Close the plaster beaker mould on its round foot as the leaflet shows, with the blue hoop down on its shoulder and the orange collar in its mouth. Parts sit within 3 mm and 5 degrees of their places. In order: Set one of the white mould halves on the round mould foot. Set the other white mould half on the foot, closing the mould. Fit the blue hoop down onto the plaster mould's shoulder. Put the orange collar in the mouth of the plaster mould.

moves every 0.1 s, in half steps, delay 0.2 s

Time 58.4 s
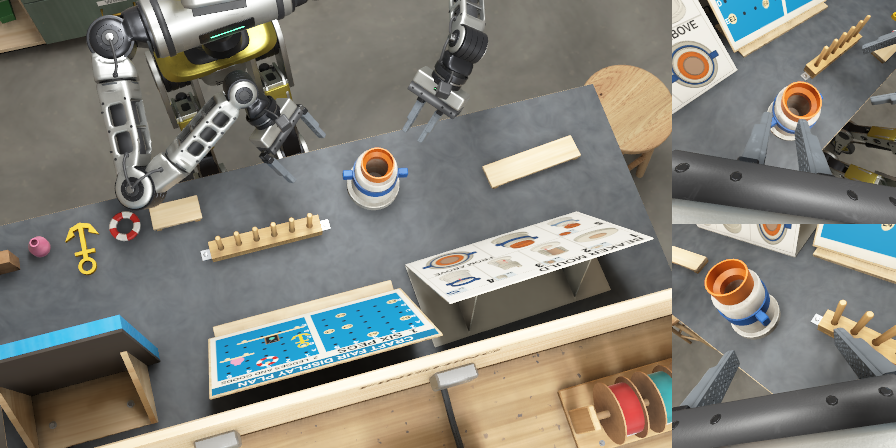C572 R501882414561571465450500414110e416873392 L556864423460573445419500559028e575840524

hold
L499500498
hold
hold
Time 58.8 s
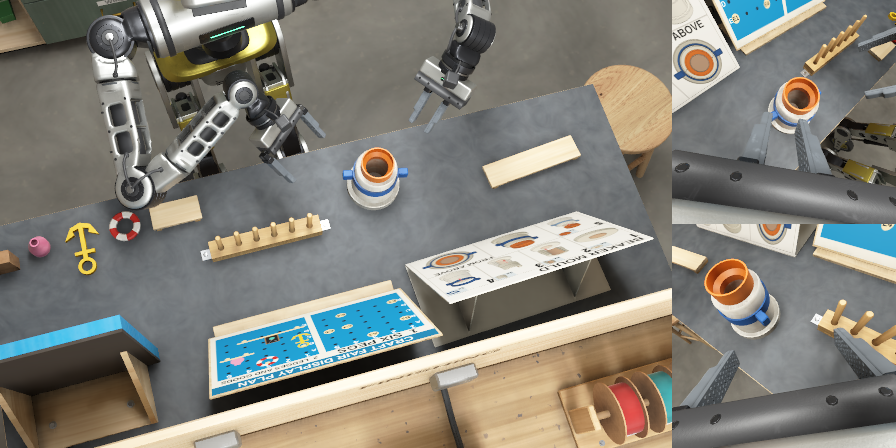C572 R501882414561571465450500414110e416873392 L558863425460573445419500559028e575840524

hold
hold
hold
hold
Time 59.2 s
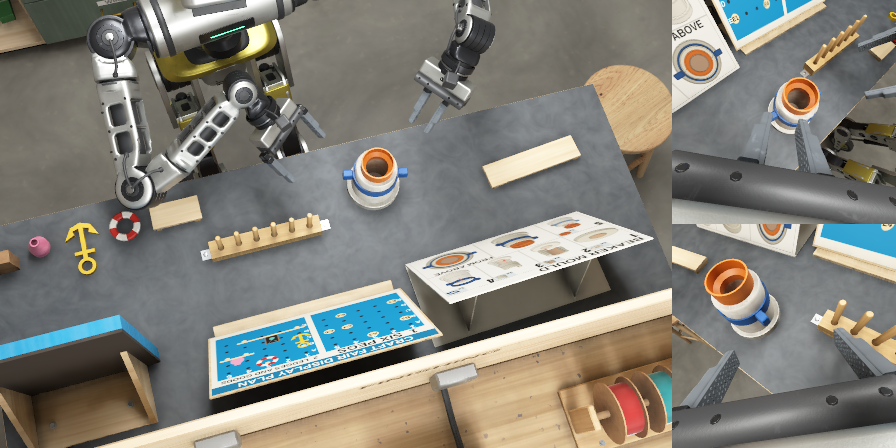C572 R501882414561571465450500414110e416873392 L557863425460573445419500559028e575840524

hold
hold
hold
hold
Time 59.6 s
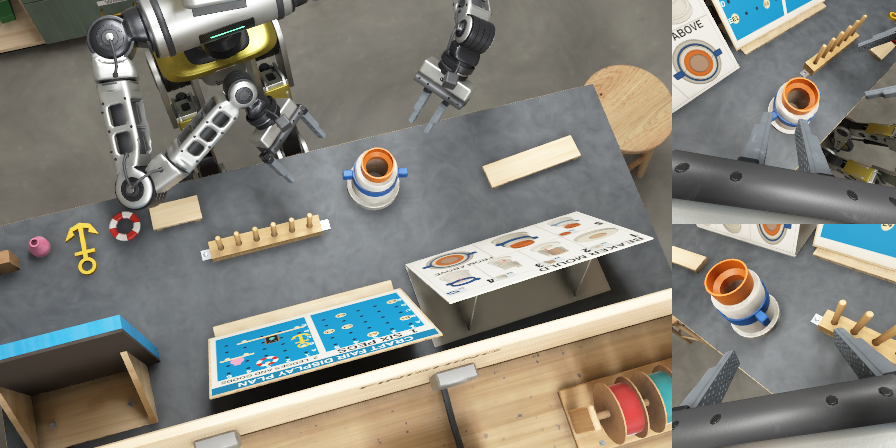C572 R501882414561571465450500414110e416873392 L557863425460573445419500559028e575840524

done
